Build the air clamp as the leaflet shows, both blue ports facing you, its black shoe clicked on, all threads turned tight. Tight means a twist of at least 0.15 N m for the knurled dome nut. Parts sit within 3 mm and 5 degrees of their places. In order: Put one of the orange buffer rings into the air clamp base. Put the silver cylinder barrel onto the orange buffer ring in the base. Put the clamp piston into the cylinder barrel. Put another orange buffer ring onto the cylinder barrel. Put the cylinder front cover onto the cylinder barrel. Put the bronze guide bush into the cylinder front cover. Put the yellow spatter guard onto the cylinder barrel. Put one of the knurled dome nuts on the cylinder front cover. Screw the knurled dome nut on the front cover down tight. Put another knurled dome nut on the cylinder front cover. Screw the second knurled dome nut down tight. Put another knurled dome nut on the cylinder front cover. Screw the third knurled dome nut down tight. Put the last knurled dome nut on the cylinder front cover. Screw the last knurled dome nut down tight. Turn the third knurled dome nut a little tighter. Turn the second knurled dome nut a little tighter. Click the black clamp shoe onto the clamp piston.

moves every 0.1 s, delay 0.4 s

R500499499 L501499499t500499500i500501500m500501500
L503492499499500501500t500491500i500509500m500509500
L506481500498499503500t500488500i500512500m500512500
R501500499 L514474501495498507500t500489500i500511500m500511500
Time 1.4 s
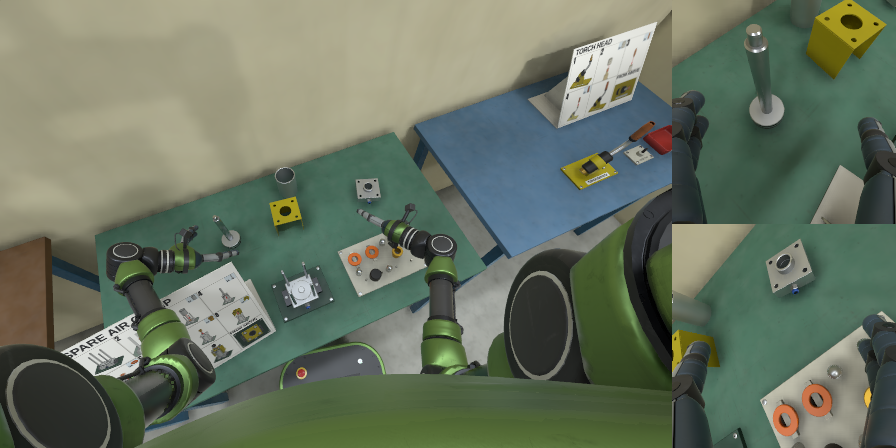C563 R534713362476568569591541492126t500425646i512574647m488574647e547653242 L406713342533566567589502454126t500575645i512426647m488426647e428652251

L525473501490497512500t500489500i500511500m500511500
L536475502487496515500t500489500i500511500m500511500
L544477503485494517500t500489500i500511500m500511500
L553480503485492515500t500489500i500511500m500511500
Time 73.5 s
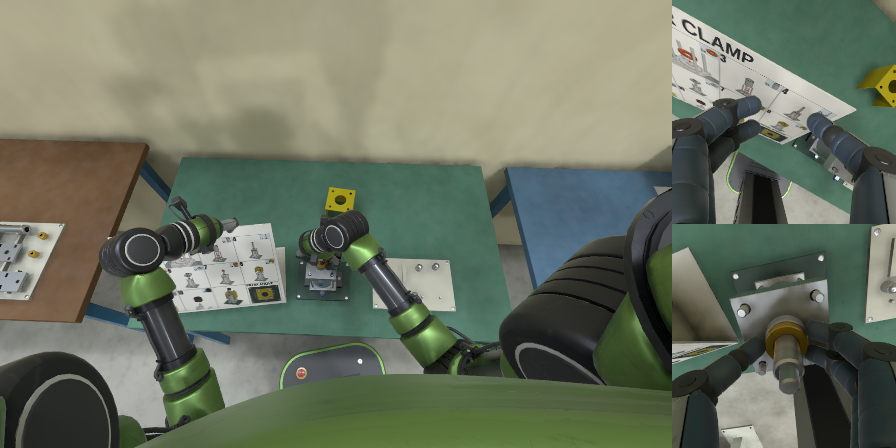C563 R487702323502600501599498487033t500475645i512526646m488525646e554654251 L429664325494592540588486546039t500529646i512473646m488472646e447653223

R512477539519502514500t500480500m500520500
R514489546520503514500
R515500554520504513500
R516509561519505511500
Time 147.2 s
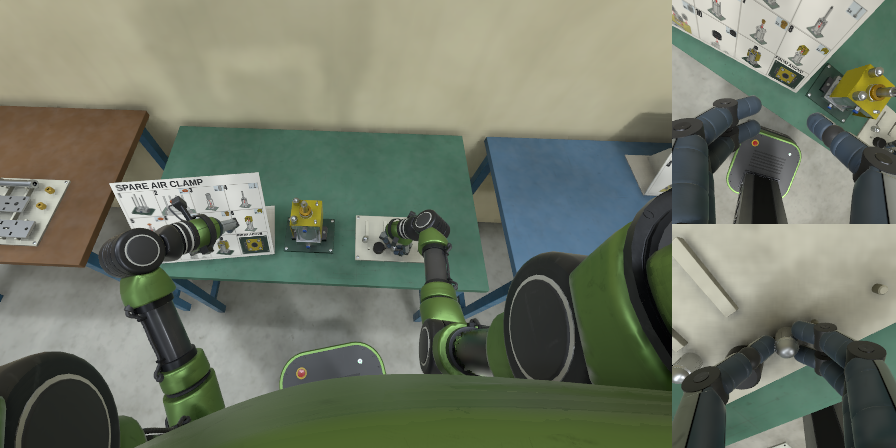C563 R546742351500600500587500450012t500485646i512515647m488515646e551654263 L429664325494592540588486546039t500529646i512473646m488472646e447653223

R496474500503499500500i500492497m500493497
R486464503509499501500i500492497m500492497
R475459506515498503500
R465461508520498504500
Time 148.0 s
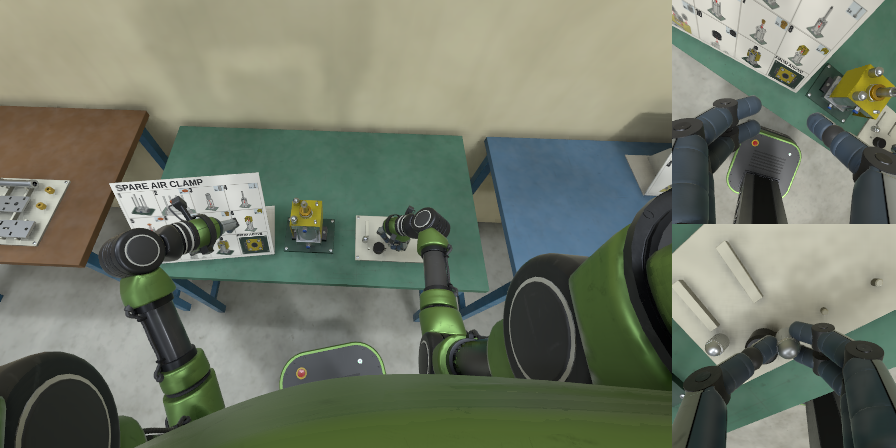C563 R541732352498600509587506452009t500487645i512513646m488514646e550654257 L429664325494592540588486546039t500529646i512473646m488472646e447653223

R441461518512496506500
R440460519505495504500
R439459520498494502500
R440460520491492498500
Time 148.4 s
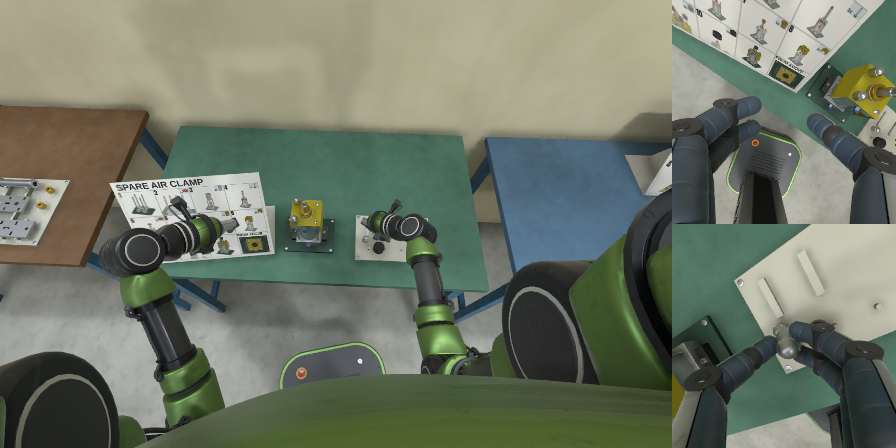C563 R527721357493594533588521457009t500487645i512513646m488514646e550654248 L429664325494592540588486546039t500529646i512473646m488472646e447653223

R442461520486492495500
R448464518481492492500
R453468516479493489500
R458471515478494488500
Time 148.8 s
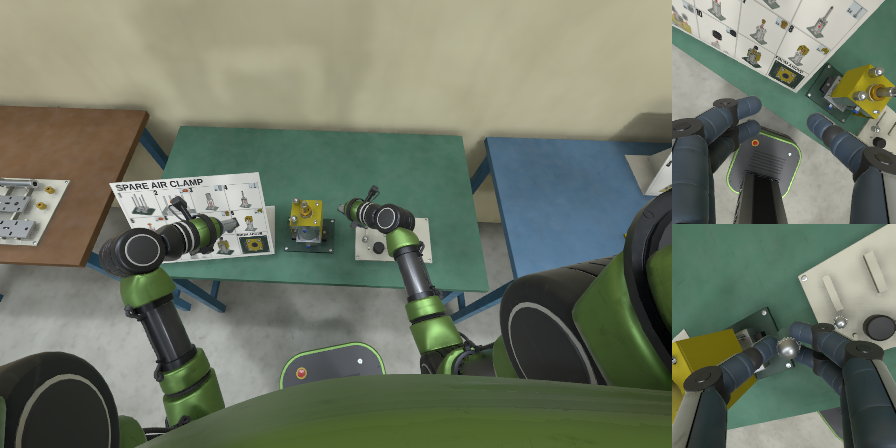C563 R508709363488592537589527463009t500487645i512513646m488514646e551654251 L429664325494592540588486546039t500529646i512473646m488472646e447653223

R462475514479495488500
R470487510483497490500
R479501506488498493500
R489507503493499496500
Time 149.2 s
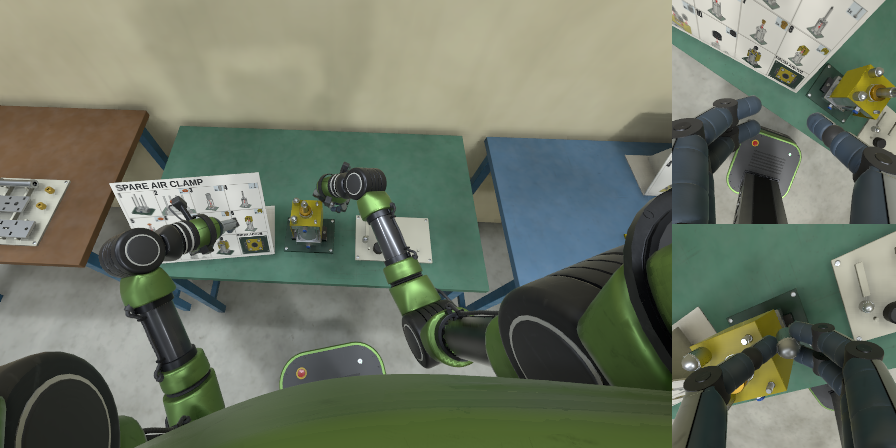C563 R492699368494598518594512467009t500487645i512513646m488514646e545653270 L429664325494592540588486546039t500529646i512473646m488472646e447653223

Rm500491496
hold
R500500499
hold
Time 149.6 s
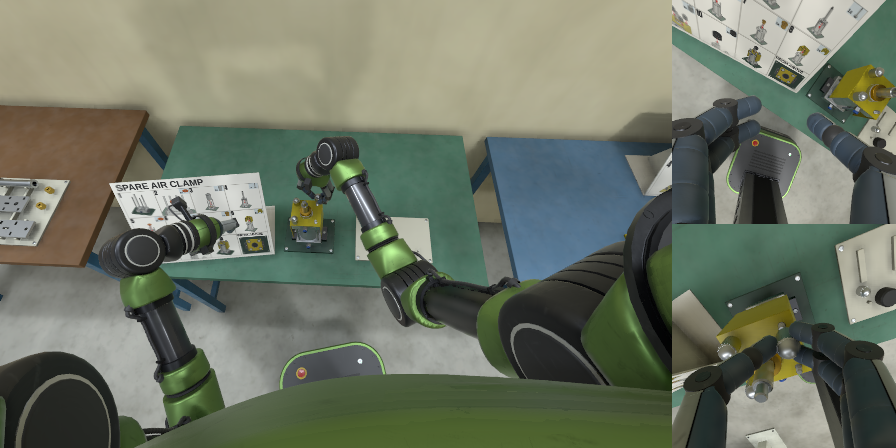C563 R483696371504600500595496470009t500487645i512513646m488514646e536648287 L429664325494592540588486546039t500529646i512473646m488472646e447653223

hold
R500503500
R500507500
R500510500
R500511499501500501500
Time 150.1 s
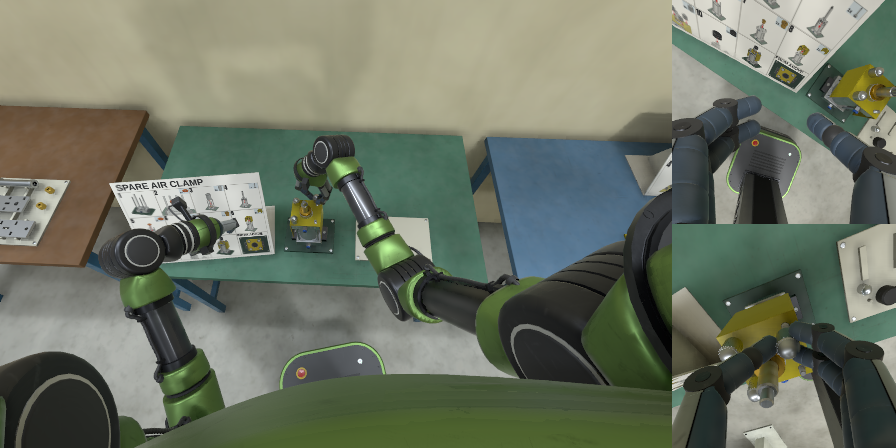C563 R482697372505600498595495470008t500487645i512513646m488513646e534646290 L429664325494592540588486546039t500529646i512473646m488472646e447653223

R500511499
R501510499
R501507499
hold
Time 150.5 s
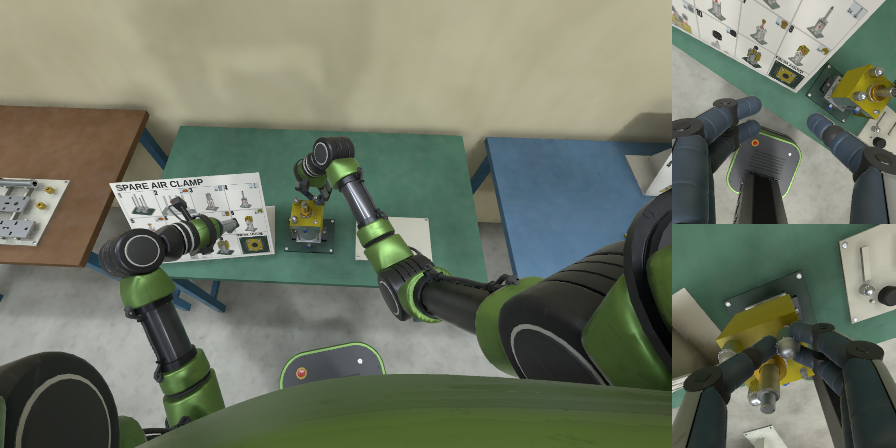C563 R482699372505600498595495470008t500487645i512513646m488513646e534646290 L429664325494592540588486546039t500529646i512473646m488472646e447653223

hold
hold
Rt500504499i500496499m500496499
R500500499500501500500t500499500i500499500m500499500
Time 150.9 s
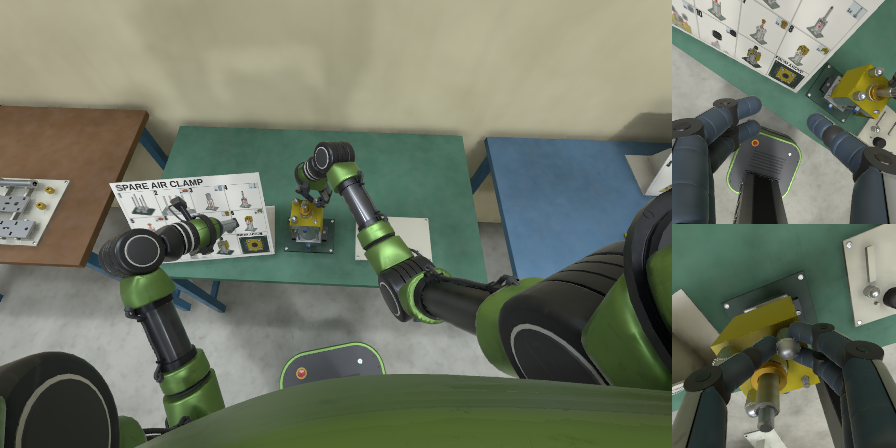C563 R482702372504600499595496470008t500487645i512513646m488513646e534647289 L429664325494592540588486546039t500529646i512473646m488472646e447653223

R502500499t500498500i500501500m500501500
R504500498t500497500i500502500m500502500
R506500497t500496500i500504500m500504500
R508500496500500501500t500491500i500509500m500509500
R509499496t500481500i500516500m500516500
R509499495t500472500i500522500m500522501
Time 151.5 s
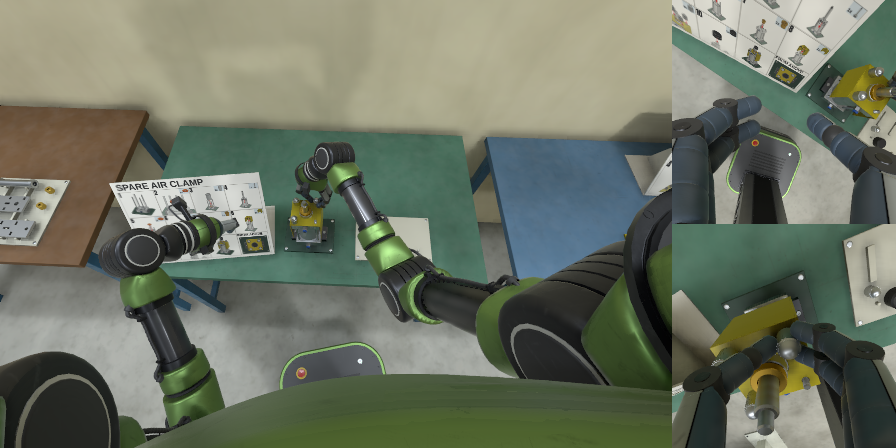C563 R482702372504600499595496469011t500486645i512514647m488515646e534647289 L429664325494592540588486546039t500529646i512473646m488472646e447653223

R509499496t500473500i500526500m500526500
R509499496501499501500t500475500i500527500m500528500
R509499497t500484500i500520499
R508499497
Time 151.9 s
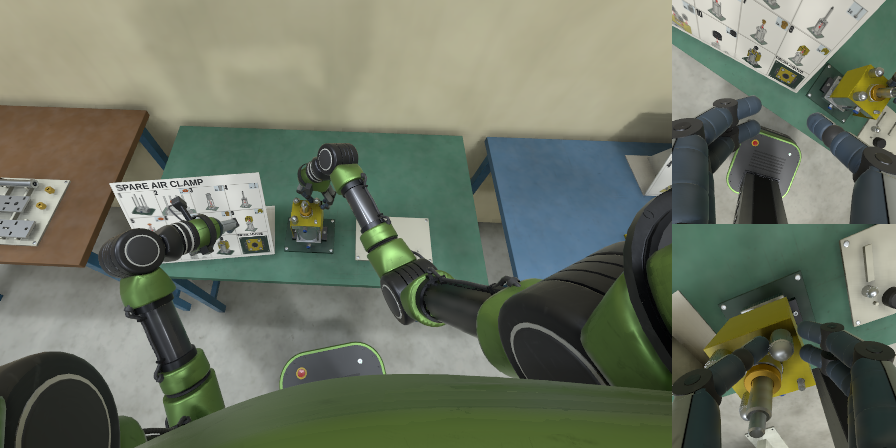C563 R484702371503600499595496469030t500476645i512523647m488523646e536647288 L429664325494592540588486546039t500529646i512473646m488472646e447653223

R508499496500500501500
R508499496i500502500
R509499496500500501500
R509499496500500501500
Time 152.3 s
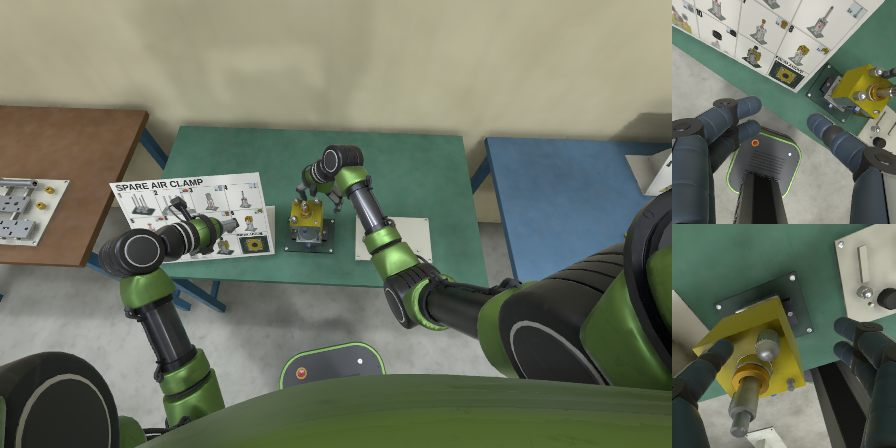C563 R487702370503600500595497470092t500444645i512553647m488554647e537648286 L429664325494592540588486546039t500529646i512473646m488472646e447653223

R509499496500500502500
R510499497
R514499501
R520499505
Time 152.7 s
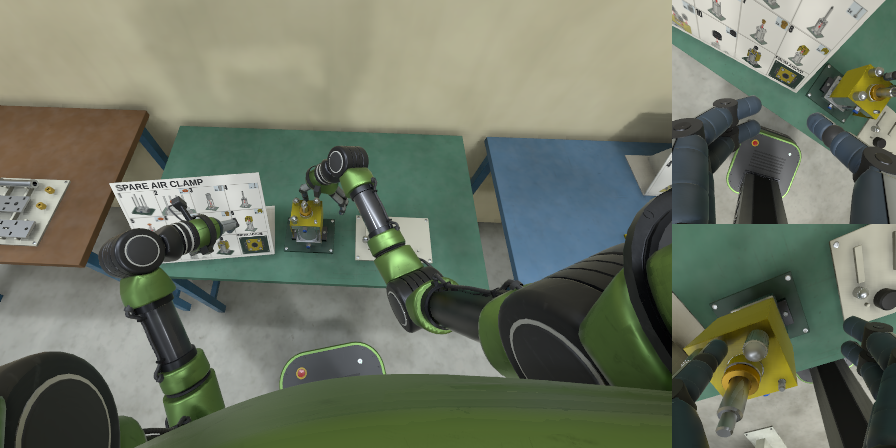C563 R489702369502600500595498470099t500441645i512558646m488558647e538649285 L429664325494592540588486546039t500529646i512473646m488472646e447653223

R524499505
R526499501
R522500490
R516500480t500505501
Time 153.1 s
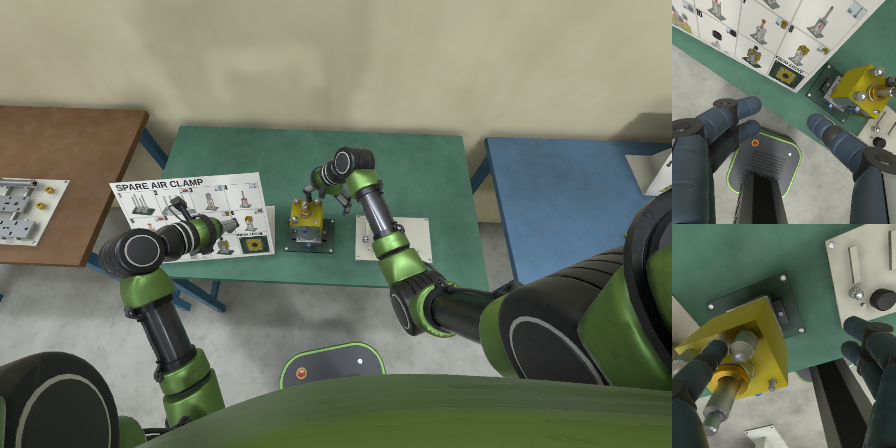C563 R492702369500600499595500470099t500441645i512558647m488558647e540650283 L429664325494592540588486546039t500529646i512473646m488472646e447653223

R504500474t500507502
R491500472t500508502
R480501478t500506501
R474501490
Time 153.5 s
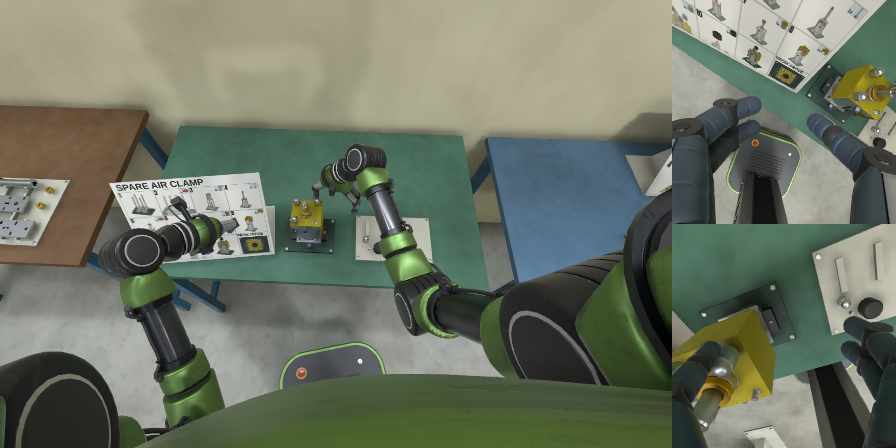C563 R499702370500600500595500469105t500436644i512558647m488558647e542650282 L429664325494592540588486546039t500529646i512473646m488472646e447653222

R478500507t500496499
R485500517t500493499
R497500523t500491499
R508499524t500490499
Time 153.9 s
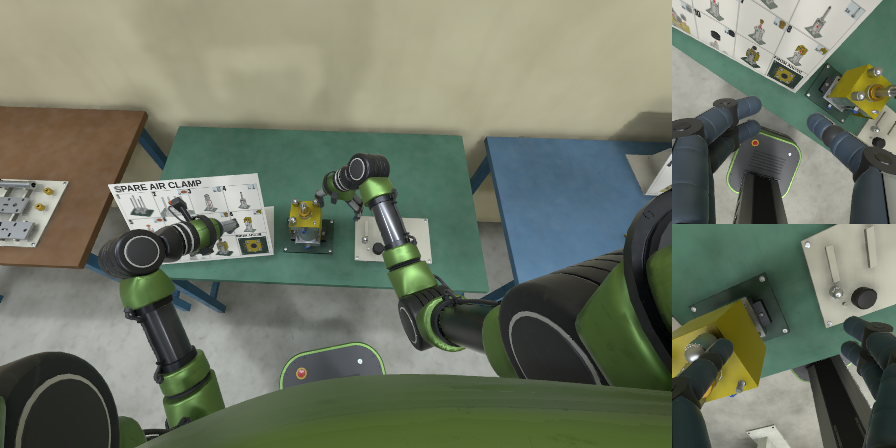C563 R498702363499600500595500468094t500447647i512558647m488558647e542652276 L429664324494592540588486546039t500529646i512473646m488472646e446653222

R519499517t500495499
R524499505
R521498490t500501500
R514498479t500504501
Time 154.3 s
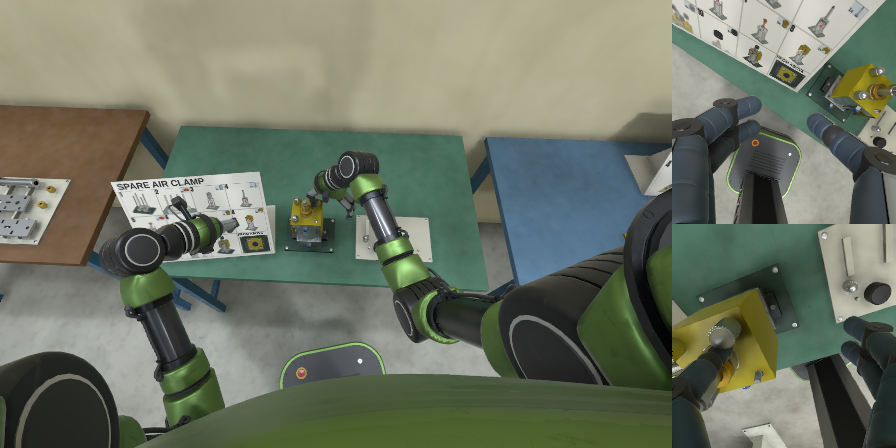C563 R494702367500600499596500471098t500443646i512558647m488558647e541650282 L429664326494592540588485546039t500529646i512473646m488472646e447653224

R502499474t500505501
R489500473t500506501
R479501479t500505501
R474500491t500498500
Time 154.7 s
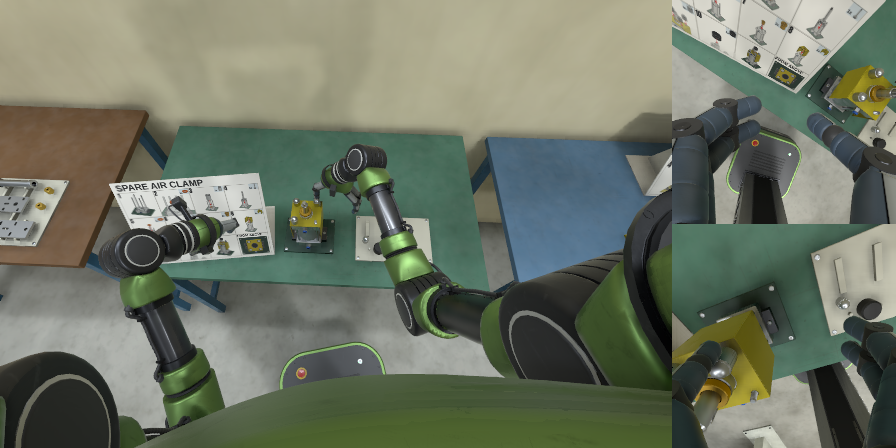C563 R499702370500600500595500470105t500435644i512558647m488558647e542650281 L429664325494592540588486546039t500529646i512473646m488472646e447653222

R478499507t500495499
R485499517t500492499
R496499523t500491498
R507499524t500491498
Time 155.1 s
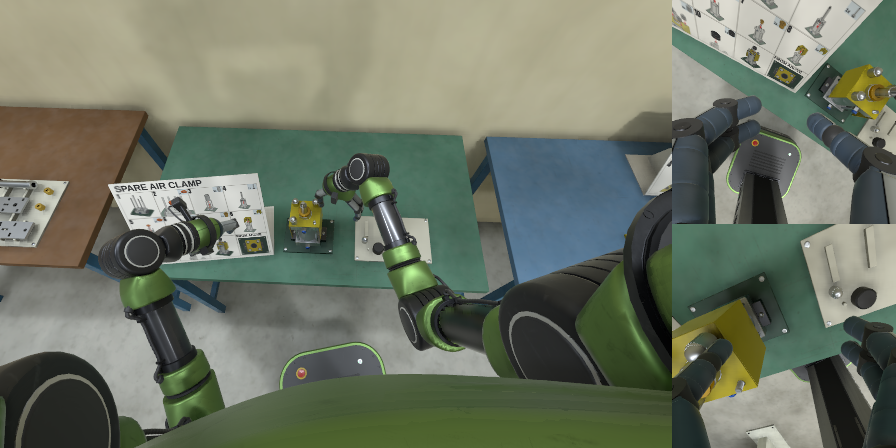C563 R498702363500600500595500468094t500447646i512558647m488558647e542652276 L429664324494592540588486546039t500529646i512473646m488472646e446653222

R518499516t500496499
R523500504
R521498490t500501501
R514499479t500503501
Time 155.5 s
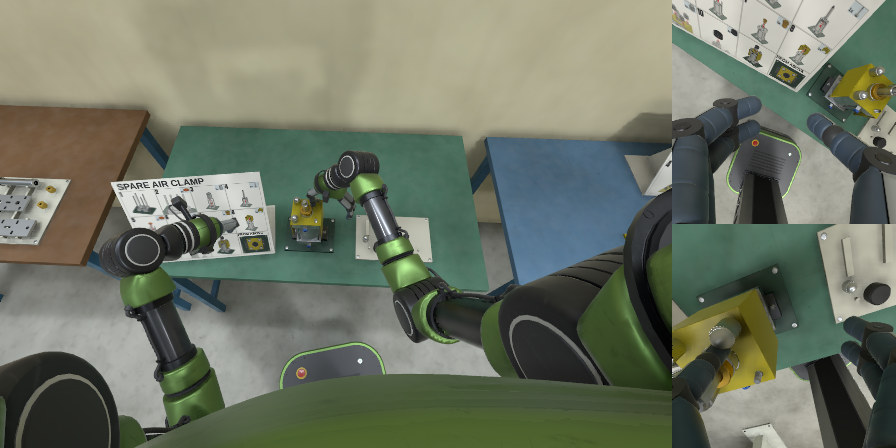C563 R494702367500600499596500471100t500441646i512558647m488558647e541650282 L429664326494592540588485546039t500529646i512473646m488472646e447653224

R502499474t500506501
R490500473t500508502
R479500478t500506501
R474501486t500501500
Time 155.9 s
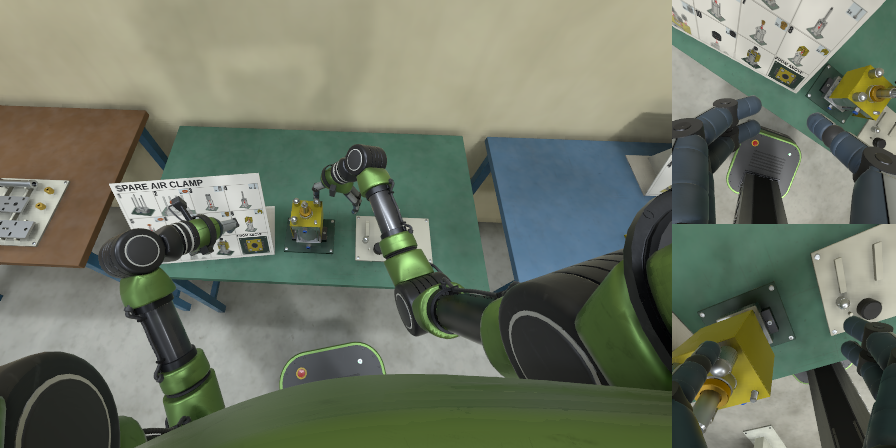C563 R499702370500600500595500470107t500434644i512558647m488558647e542650281 L429664325494592540588486546039t500529646i512473646m488472646e447653222

R477499504t500496499
R484500517t500492499
R495500523t500490499
R506499524t500489499
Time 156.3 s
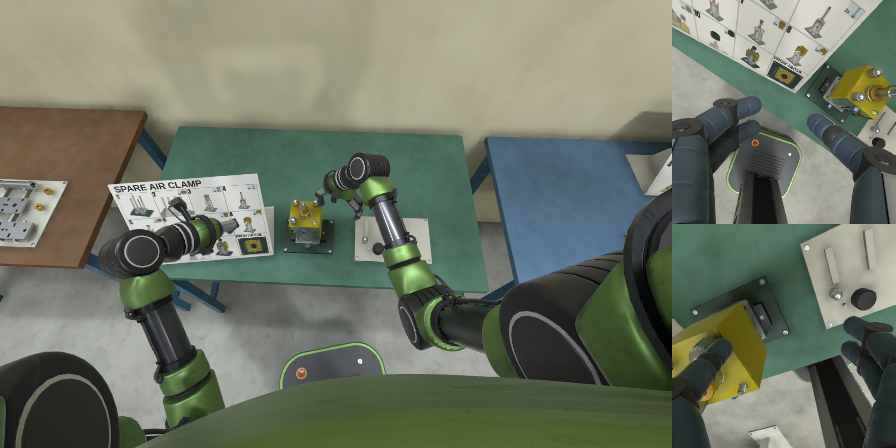C563 R499702363500600500594500467094t500447646i512558647m488558647e542652275 L429664324494592540588486546039t500529646i512473646m488472646e446653221

R517499519t500493499
R523500506
R521499491t500501500
R515498479t500503500
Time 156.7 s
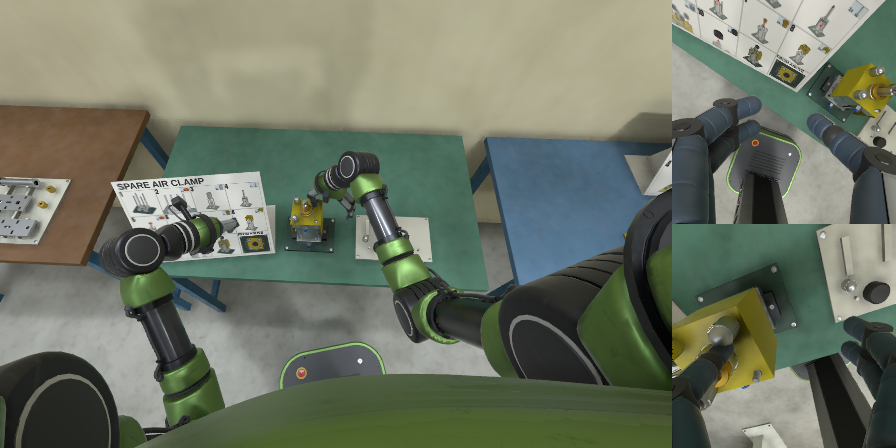C563 R494702367500600499596500471097t500443646i512558647m488558647e541650282 L429664326494592540588485546039t500529646i512473646m488472646e447653225

R502499474t500505501
R489499473t500507501
R478500478t500506501
R473501485t500502500
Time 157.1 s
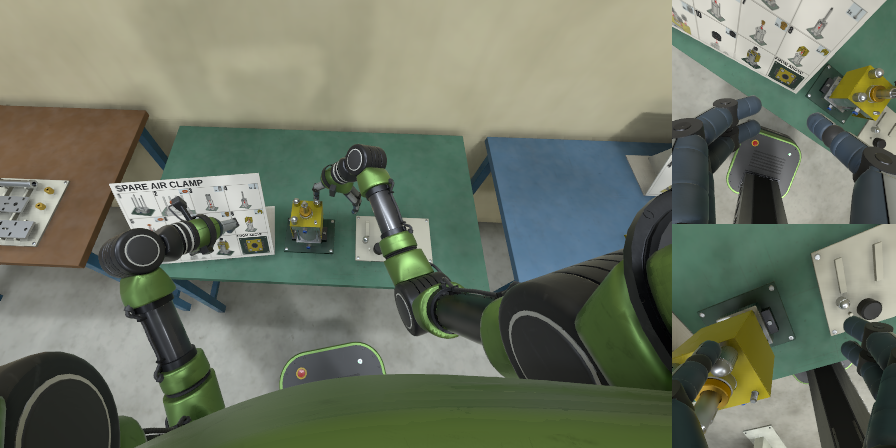C563 R499702369500600499595500470106t500434644i512558647m488558647e542650281 L429664325494592540588486546039t500529646i512473646m488472646e447653222

R476499503t500495499
R483499516t500490499
R495500523t500488499
R505500525t500483498
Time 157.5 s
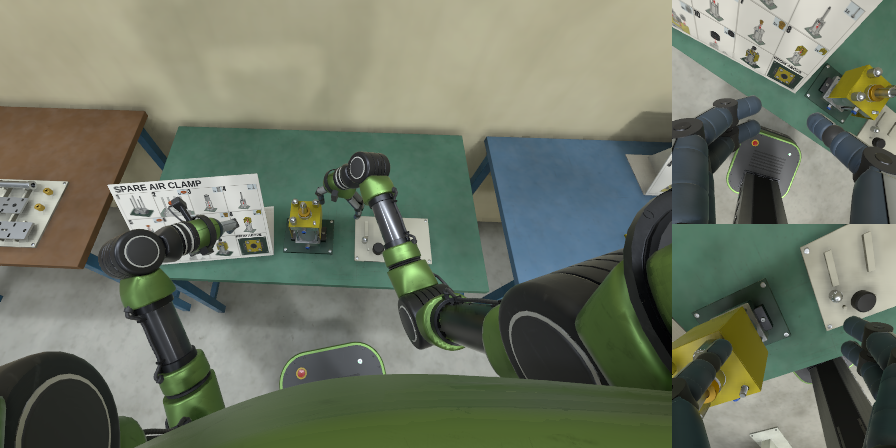C563 R499702364500600500594500466093t500447646i512558647m488558647e542651275 L429664324494592539588486546039t500529646i512473646m488472646e446653221

R514500524t500478497
R520500520t500476496
R520500513t500476496
R516499505t500480496
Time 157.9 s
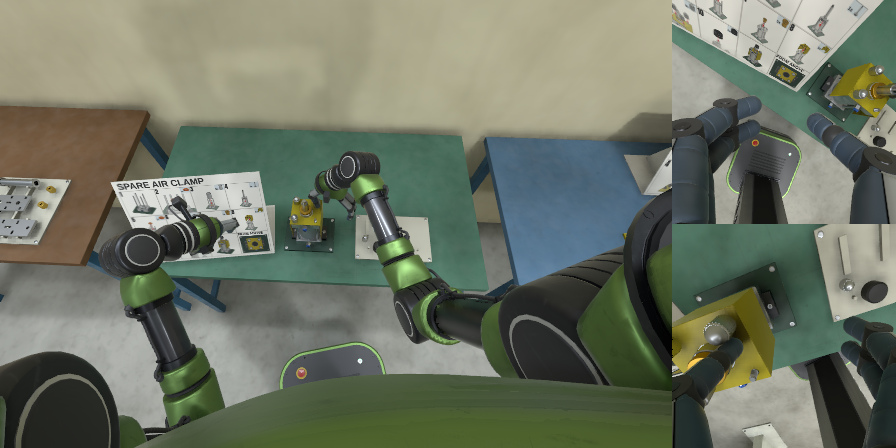C563 R494702366500600498596500471085t500455647i512558647m488558647e541651283 L429664326494591540588485546039t500529646i512473646m488472646e447653225

R507498500t500483496
R500497498
R497497498t500491497
Rt500494498
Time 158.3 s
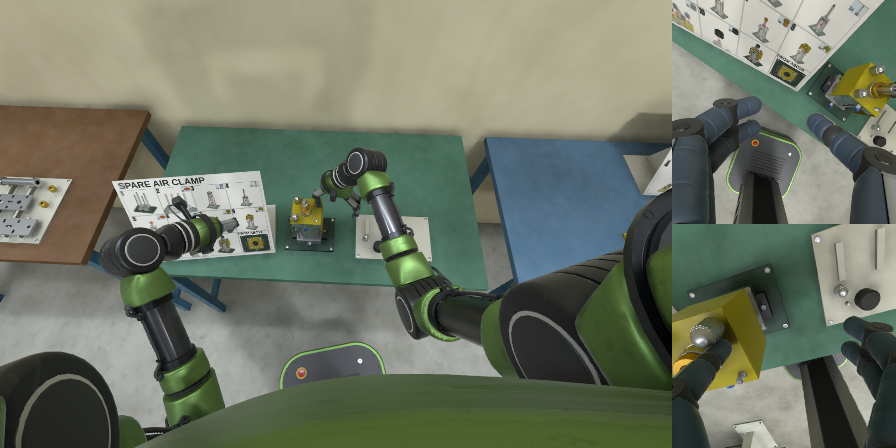C563 R499702368499600498597500476098t500443646i512558647m488558647e543651284 L429664327494591540588485546039t500529646i512473646m488472646e447653227

Rt500495498
R497497502t500497498
Rt500498499
Rt500498499
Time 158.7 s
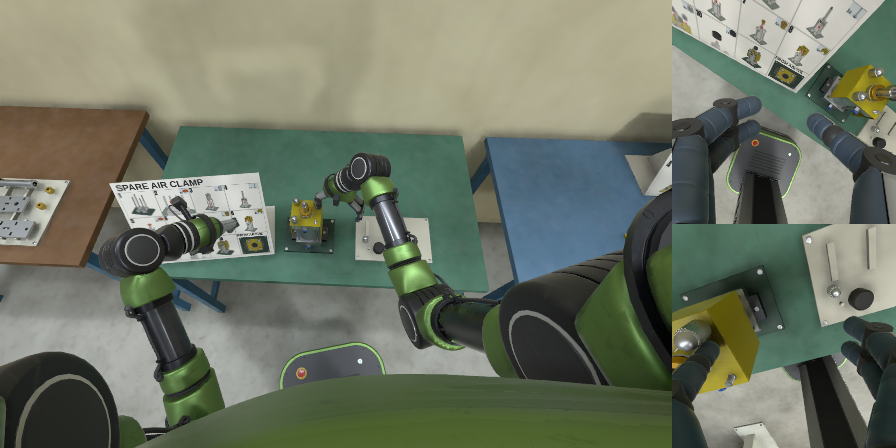C563 R500703363500600498597499474106t500434644i512558647m488558647e543652277 L429664325494592540588486546039t500529646i512473646m488472646e447653223

R498497502t500499500
R492497501t500499500
R486497501t500499500
R482498504t500499500
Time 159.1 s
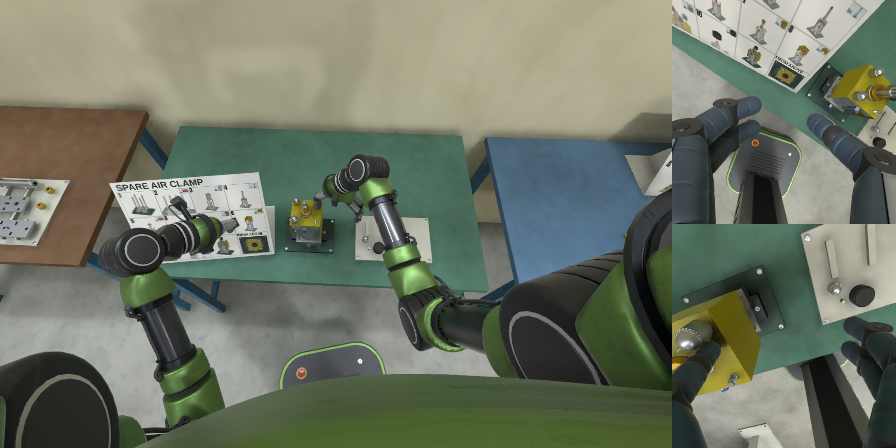C563 R500703363501600499596499471105t500436644i512558647m488558647e543652277 L429664325494592540588486546039t500529646i512473646m488472646e447653223

R481498509t500497499
R484499514
R489498518
R494498517t500490498
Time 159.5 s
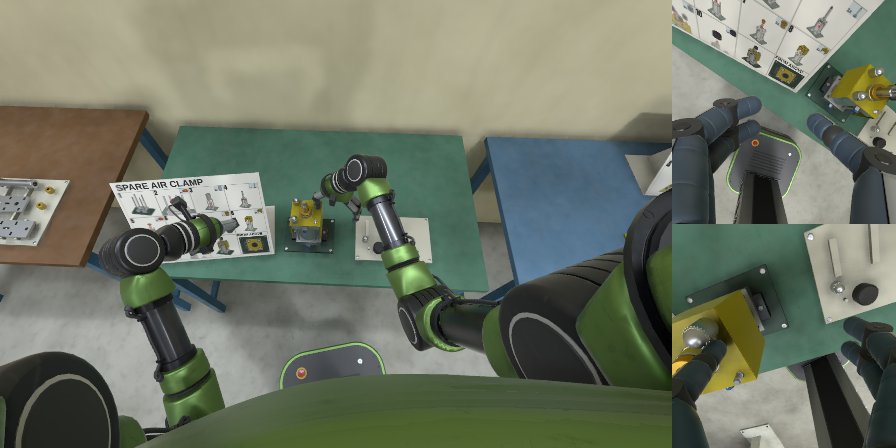C563 R498702363500600499596499470099t500441646i512558647m488558647e543652277 L429664325494592540588486546039t500529646i512473646m488472646e447653223

Rt500490498
hold
Rt500503501
Rt500505501
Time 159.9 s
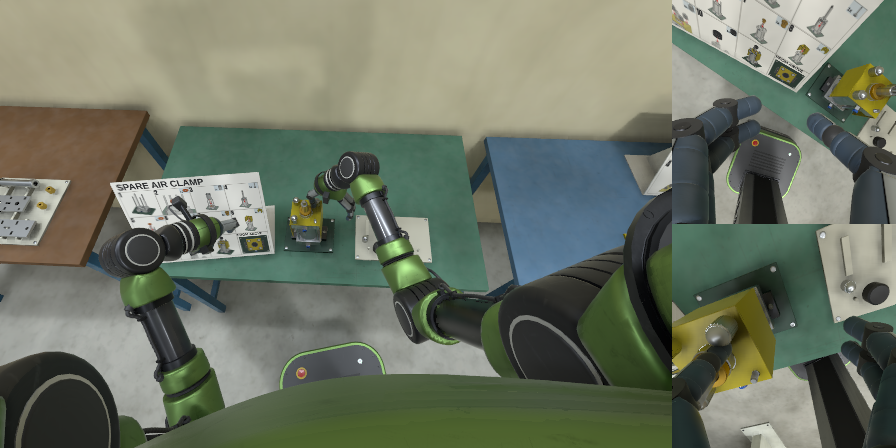C563 R494702366500600499596500471100t500441645i512558647m488558647e541651281 L429664326494592540588486546039t500529646i512473646m488472646e447653224

hold
hold
Rt500503501
R503500503
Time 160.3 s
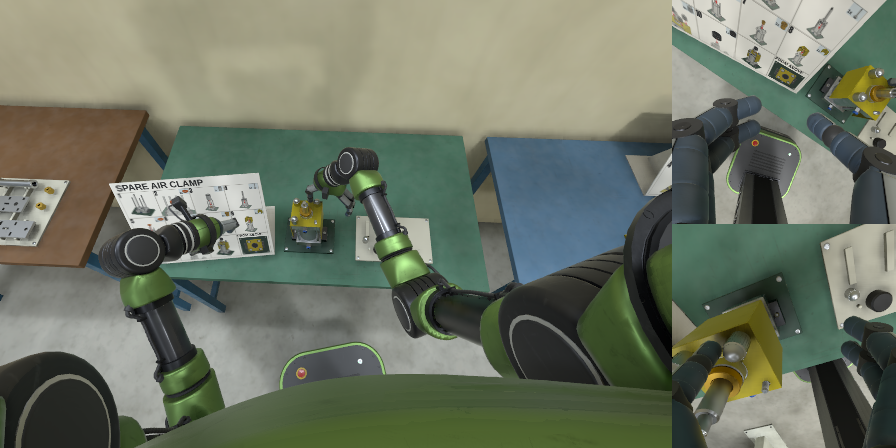C563 R494702368500600499595500470103t500437644i512558647m488558647e541650282 L429664325494592540588486546039t500529646i512473646m488472646e447653222

R508500507
R515500508
R521499505t500503501
R522499497t500505501
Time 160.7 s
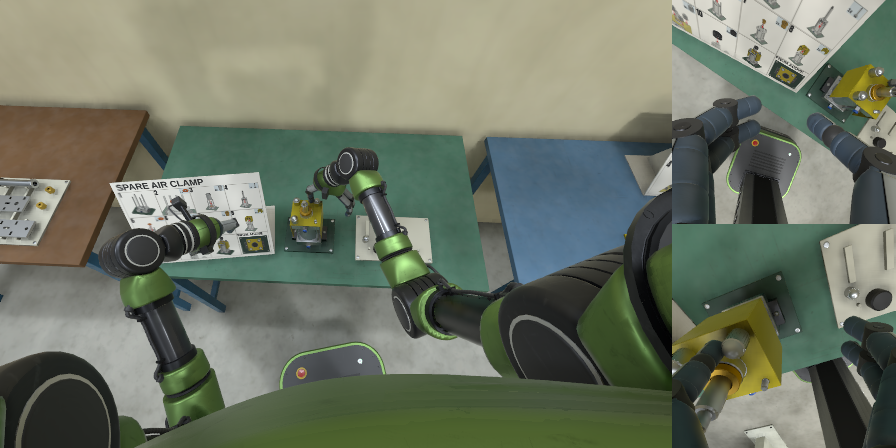C563 R494702368500600499595500470101t500440645i512558647m488558647e541650282 L429664325494592540588486546039t500529646i512473646m488472646e447653223

R520499487
R512500479t500508501
R503500475t500508501
R496500475t500507501
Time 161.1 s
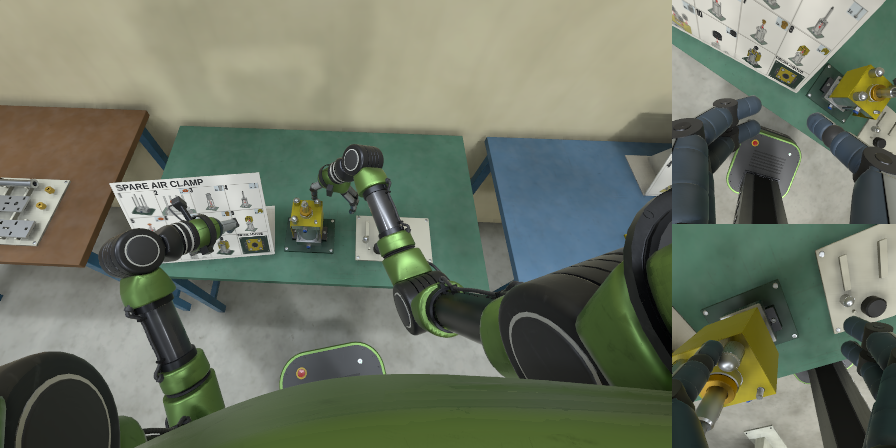C563 R497702370500600500595500470104t500436645i512558647m488558647e541650283 L429664325494592540588486546039t500529646i512473646m488472646e447653223

R494500477t500509502
hold
Rt500510502
Rt500510501
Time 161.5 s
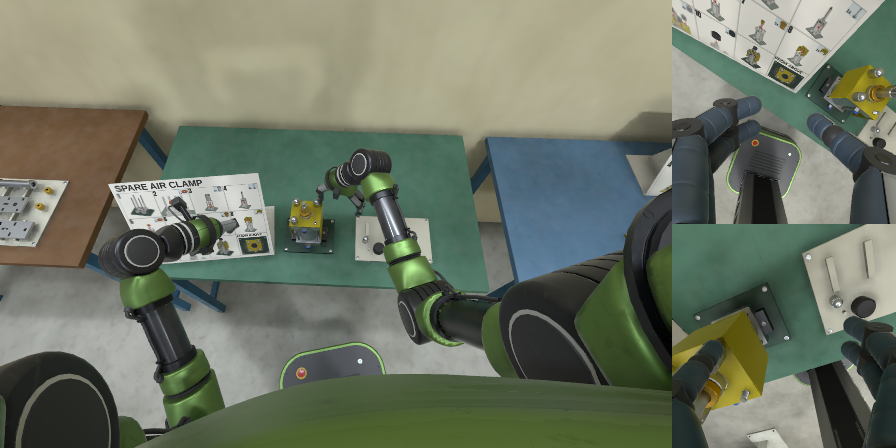C563 R501702367500600501594500466103t500438645i512558647m488558647e543651277 L429664324494592539588486546039t500529646i512473646m488472646e447653221

Rt500511501
Rt500511501
Rt500511501
Rt500511501
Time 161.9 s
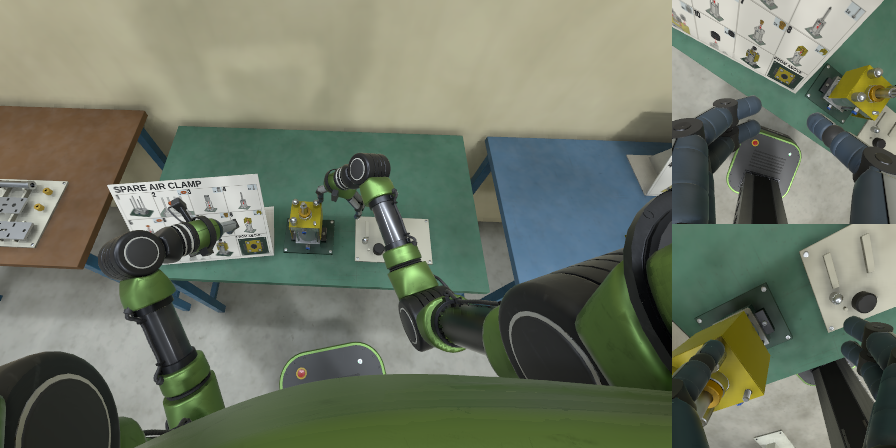C564 R500701365500600502593500462102t500438645i512558647m488558647e543651274 L429664323494592539588486546039t500529646i512473646m488472646e447653219

R497501484t500511500i500491500m500492500
R499501490t500513500i500488500m500488500
R502501496i500488500m500488500
R504500501t500514501i500488500m500488500
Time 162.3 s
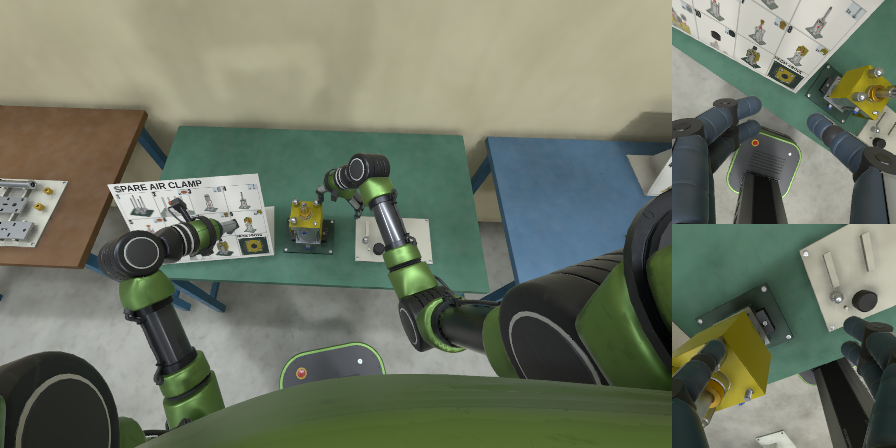C564 R500701365500600502592500461101t500439645i512558647m488558647e543652274 L429664323494592539588486546039t500529646i512473646m488472646e447653219

R507495502499490500500t500502501i500488500m500488500
R509485501499490500500i500488500m500488500
R514489500500489500500i500488500m500488500
R523510493500484500500i500488500m500488500
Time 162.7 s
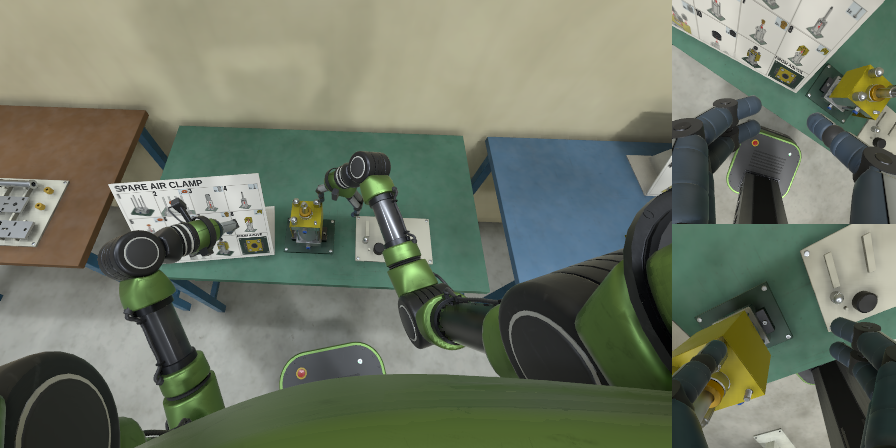C563 R501702367500600501593500463087t500441645i512546647m488546647e543651276 L429664323494592540588486546039t500529646i512473646m488472646e447653220

R531534486500479500500i500488500m500488500
R536551480500475500500t500504500i500498499m500498499
R538559476500474501500t500517500i500493498m500492498
R538562476500474501500t500507500i500495500m500495500
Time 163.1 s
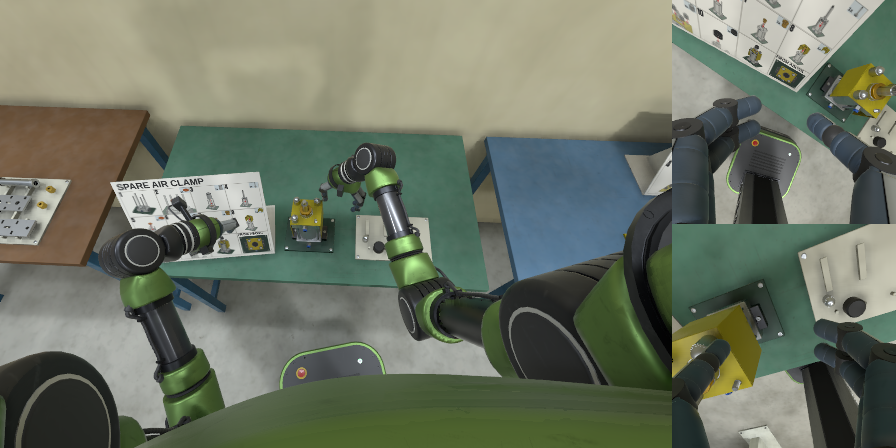C563 R504699369500600500596500473071t500443646i512532647m488532647e543651281 L429664325494592540588485546039t500529646i512473646m488472646e447653224

R532558480500478500500t500510500i500497501m500496501
R522551486500484500500t500511500i500498501m500498501
R513538492t500512500
R506523496500495500500t500512500
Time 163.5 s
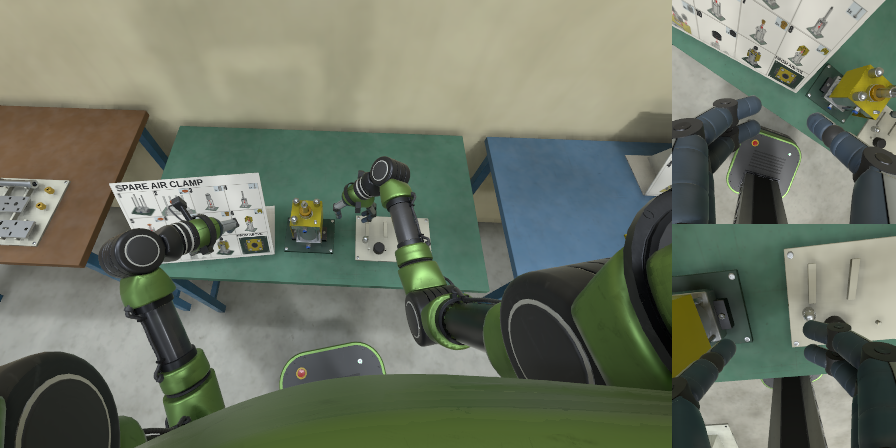C563 R515714363500600500600500498053t500452646i512523646m488523646e546652277 L429664325494592540588486546039t500529646i512473646m488472646e447653223

Rt500512500
R501503498t500513500
Rt500507498i500494498m500495498
Rt500516493i500486495m500486495
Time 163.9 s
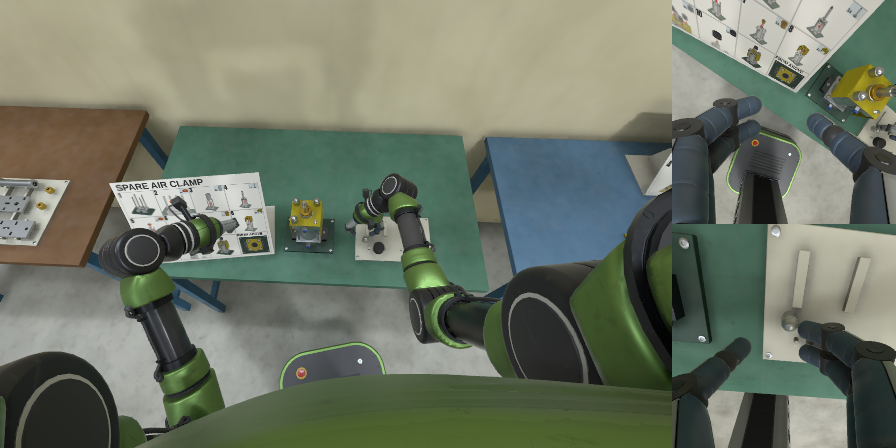C563 R522729359500600500599500515039t500464646i512520647m488520647e548651278 L429664325494592540588486546039t500529646i512473646m488472646e447653223

Rt500503499i500499500m500499500
R501503499t500508499i500498500m500497500
R501511499t500495503i500507502m500507502
R502518499i500506502m500506502
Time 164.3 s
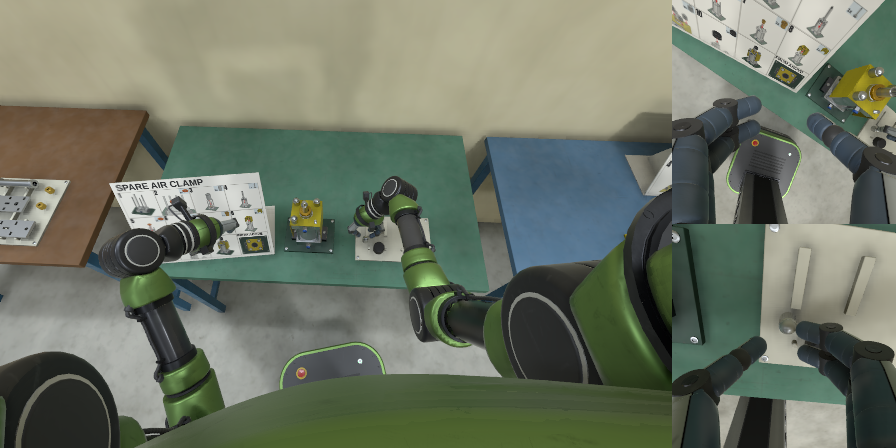C563 R522731358500600500599500517022t500477645i512517646m488517646e548651279 L429664325494592540588486546039t500529646i512473646m488472646e447653223

R502524499
R502525498t500498501m500503501
R501523498
R500517499
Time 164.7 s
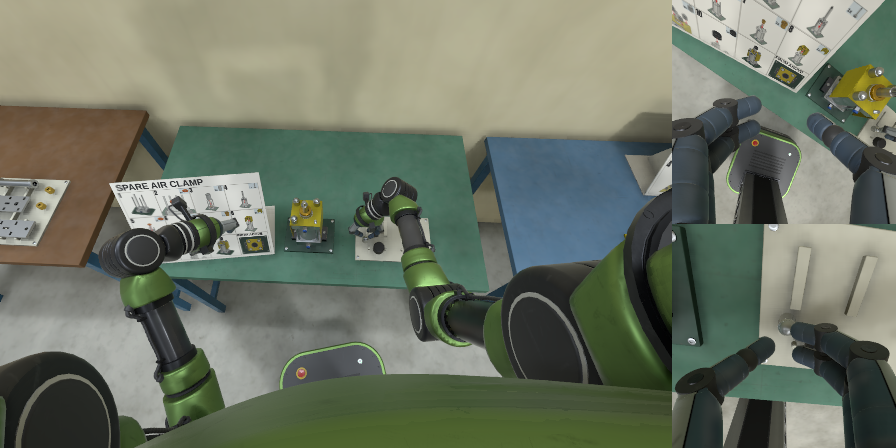C563 R522733358500600500599500517016t500482644i512515645m488515645e548651279 L429664325494592540588486546039t500529646i512473646m488472646e447653223

R500510499
hold
hold
hold
